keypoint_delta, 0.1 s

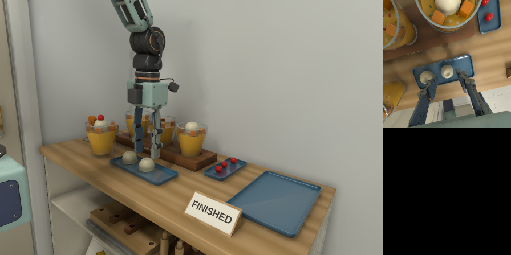R -111 229 640, 0 100 0, 79 0 -61, 54. Base. Camera 298, 1 25 97, 100 -6 0

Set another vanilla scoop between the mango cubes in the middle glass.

R500517500501499500501499500
